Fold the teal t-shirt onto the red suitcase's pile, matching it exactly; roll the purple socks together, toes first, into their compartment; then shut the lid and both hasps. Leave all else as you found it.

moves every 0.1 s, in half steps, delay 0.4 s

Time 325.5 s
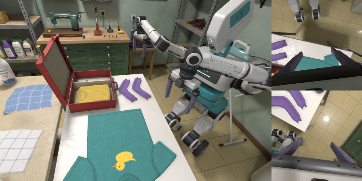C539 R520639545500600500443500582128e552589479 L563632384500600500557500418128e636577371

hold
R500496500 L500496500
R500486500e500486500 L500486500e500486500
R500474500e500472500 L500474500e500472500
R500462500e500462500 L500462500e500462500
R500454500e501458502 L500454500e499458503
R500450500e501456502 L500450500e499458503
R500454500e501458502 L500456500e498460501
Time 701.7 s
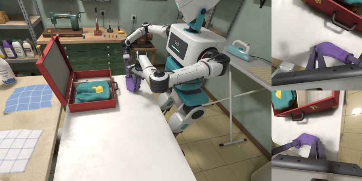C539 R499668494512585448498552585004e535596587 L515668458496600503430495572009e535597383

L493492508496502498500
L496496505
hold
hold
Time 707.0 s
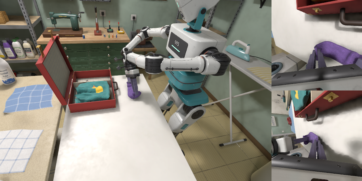C539 R503667474518557420504581559004e535605584 L515668441524586455460552576009e530588407

L499504503
L498504504
L497504506
L497504506
L497504506
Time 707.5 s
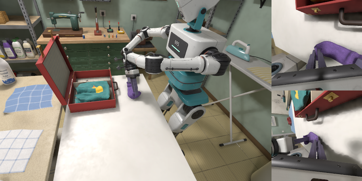C539 R503667474518557420504581559004e535605584 L515668441524586455460551576009e530588407

L497504506
L497504506
L495502507
L496502509
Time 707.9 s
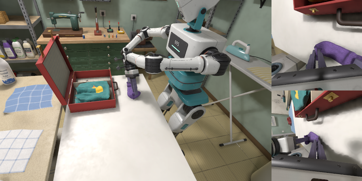C539 R503667474518557420504581559004e535605584 L514669442524586455460551576009e530589409

L496502509
L494502510
L494500510
L496500509
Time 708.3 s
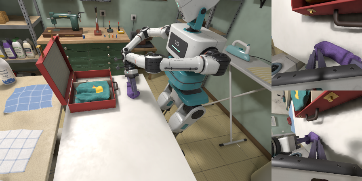C539 R503667474518557420504581559004e535605584 L513669444524586455460551576009e530589411

L497500506
hold
hold
hold
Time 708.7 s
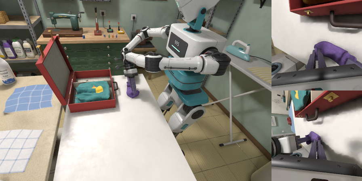C539 R503667474518557420504581559004e535605584 L512670446524586455460551576009e530590413

R501500502 L500492500
R499502503 L500482500
R500502504 L500480500
R500502504 L500484500
R499502503 L502486499
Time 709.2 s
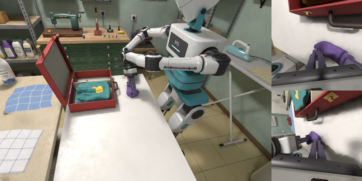C539 R503667474518557420504581559004e535605584 L512670447524586455460551576009e531590414

R499502503 L500488500
L500492500
R499500503
hold
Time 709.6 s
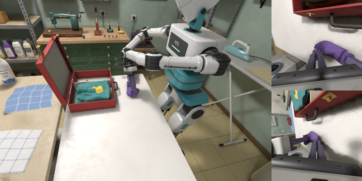C539 R503668475518557420504581558004e535604584 L512666447524586455460551576009e530588414

hold
L500504500
L500506500
L500508500
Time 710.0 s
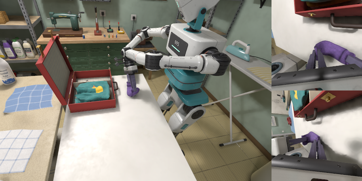C539 R502668475518557420504581559004e535604585 L512664447524586455460551576009e530587413

L500510500
hold
hold
hold
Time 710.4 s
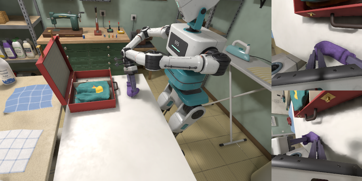C539 R502668475518557420504581559004e535604585 L512665447524586455460551576009e530587414

L500500500500500500510
L500500500500500500506
hold
hold
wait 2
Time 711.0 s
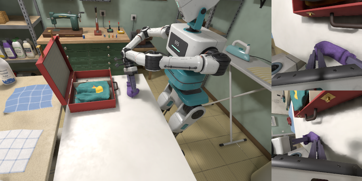C539 R502668475518557420504581559004e535604585 L512666447524586455460551576009e530588414

L500500500500500500497
hold
hold
hold
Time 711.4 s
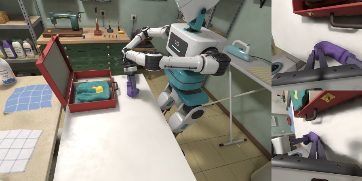C539 R502668475518557420504581559004e535604585 L512666447524586455460551576015e530588414

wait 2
L500500500500500500497
R500502500503500501500
L503500498505496504500
R499500498503500501500 L506500494511492507497
L505500493514490508497
R502500499503500501500 L506500494515488510500
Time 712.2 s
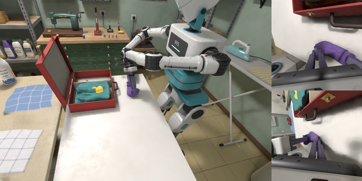C539 R502668475518557420504581559004e535604585 L512666447524586455460551576013e530588414

L506500494515488510500
R500500500503500501500 L508502493514488508500
R498502501 L508502493514490508500
R500502500503500501500 L508502493515490510500
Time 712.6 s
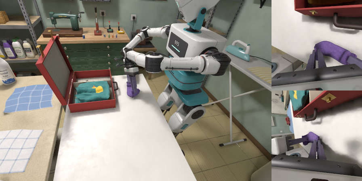C539 R502668475518559421504580560004e535604584 L513666446522590462454544577009e530587406

L509502492516490512500
R500500500503500501500 L510504490516492512500
L510506490517492513500
R500500500502500499500 L510506490517492513500
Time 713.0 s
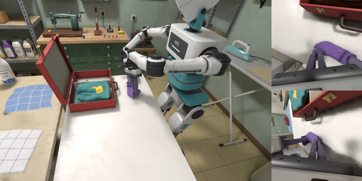C539 R502668475518561422503578562004e534604584 L514667444518595473445532577009e531586395

R500500500503500501500 L512506489517492513500
R500500500503500501500 L510508490517492513500
R500500500503500501500 L508508491517492513500
L508508493517492513500
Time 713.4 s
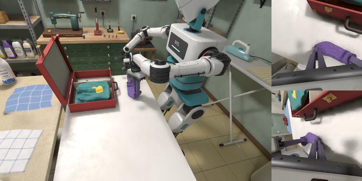C539 R502668476517562424503577564004e534603584 L516667442510599486438517576009e534585382

R500502500503500501500 L505508497517492513500
R500502500 L502508499514492513500
R500500500503500501500 L502510499509496508500
R500500500 L502510499
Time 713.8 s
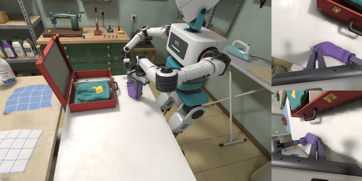C539 R502669476517564425503576565004e534603584 L519669440499600499432500573009e539586370

R500502500503500501500 L499510498
L497510499
hold
hold
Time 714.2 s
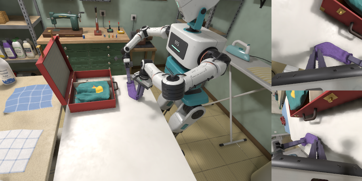C539 R502669475517565426502575567004e533603584 L519671440490599509429487569009e544589362

L500502500
hold
hold
hold
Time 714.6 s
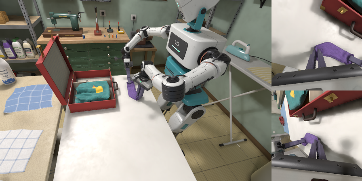C539 R502669475516566427502574568004e533603584 L519672440490599510429486570009e544590362

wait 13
L498500501500500500505
L497500502500500500510
L496500505
L496500505500500500516
L496502505
L494502506501500502522
L494502506
L496502505500500500506
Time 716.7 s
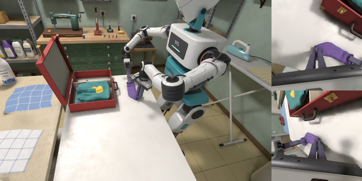C539 R502669475516566427502574568004e533603584 L519672440490599509429487570009e544590363

L496500505
L496500505500500500506
L496500505
L496502505500500500503
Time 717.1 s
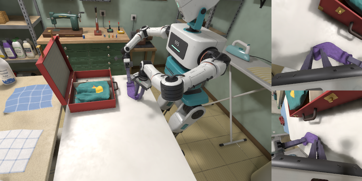C539 R502669475516566427502574568004e533603584 L518673441490599510430486570031e543590364

L496502505
L497500502500500500504
L497496502
L497492502500500500506
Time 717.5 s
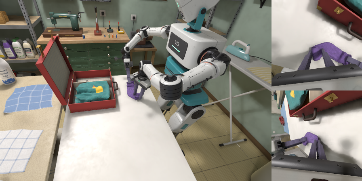C539 R502669475516566427502574568004e533603584 L517673442490599510429486570043e543590365

L496490505
L496492505
L498494504
hold
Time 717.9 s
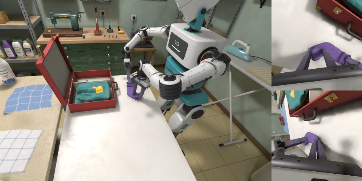C539 R502669475516566427502574568004e533603584 L516673443490599509429486570050e542590366

L498500501
hold
hold
hold
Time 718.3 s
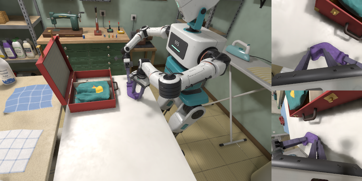C539 R502669475516566427502574568004e533603584 L515671444490599509429486570056e542590366

L504500500500500500496
L509500499
L510500497
L507502496500500500496
L503504498
L500508500500500500496
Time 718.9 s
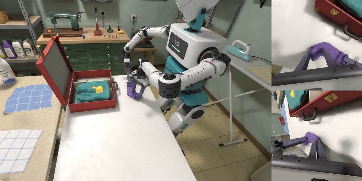C539 R502669475516566427502574568004e533603584 L515671444490599510430486570056e541590366

L500510500
L500510500
L500508500
L500506500500500500496
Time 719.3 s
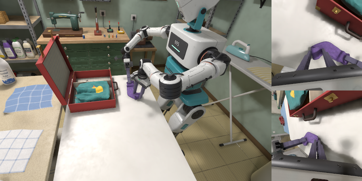C539 R502669475516566427502574568004e533603584 L517671443490599509430486570048e542590365

L502502499
L502500496500500500496
L502500496
L502500496500500500496
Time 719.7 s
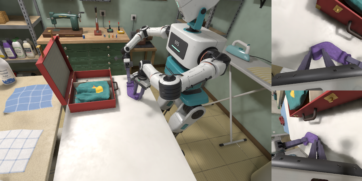C539 R502669475516566427502574568004e533603584 L517673443490599510430486570044e542591366

L503500498
L503500498500500500497
L502500496
L502500496500500500496
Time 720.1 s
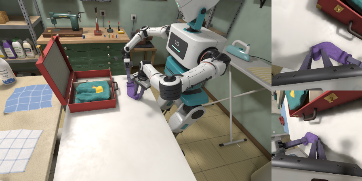C539 R502669475516566427502574568004e533603584 L517674443490599510430486570036e542591365

L503500498
L503500498500500500496
L502500496
L502500496
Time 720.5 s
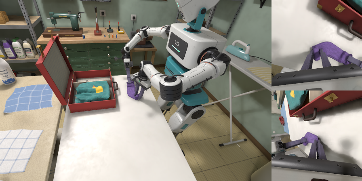C539 R502669475516566427502574568004e533603584 L518674442490599510430486570029e543591364

hold
L502500499
hold
hold
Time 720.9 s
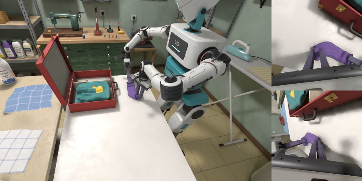C539 R502669475516566427502574568004e533603584 L519673442490599510430486570022e543591364

hold
L500502500
L500504500500500500497
L502502499e498494501
L502500496500500500506
hold
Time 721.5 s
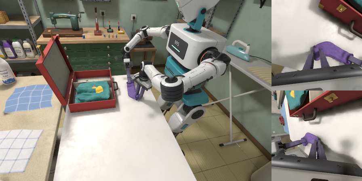C539 R502669475516566427502574568004e533603584 L519673441490599510430486570022e543591363

L503500498499500498496
L503500498
L502500496500500500496
hold
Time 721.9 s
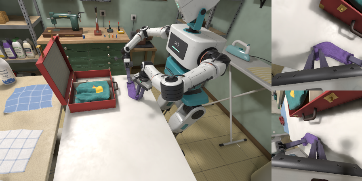C539 R502669475516566427502574568004e533603584 L519674441490599510430486570018e543590363

L502500496500500500497
hold
hold
L500502500
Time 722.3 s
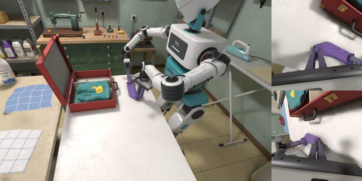C539 R502669475516566427502574568004e533603584 L520673441490599510430486570012e544590363

L500502500498498501497
L500502500498498501506
L500500500500500500506
hold
hold
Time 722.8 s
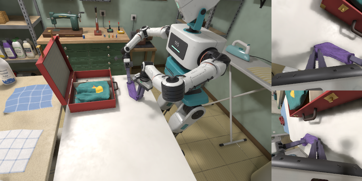C539 R502669475516566427502574568004e533603584 L520673440490599510430486570010e544590362

hold
hold
hold
hold
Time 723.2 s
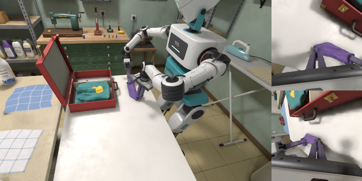C539 R503669475516566427502574568004e533603584 L520673440490599510429486569009e544590363

L500494500498500497500
L500488500494500494500
L497486502494500494500
L498486504495500496500
L498486504495500496500
L496486505494500494500
L493484504491500492500
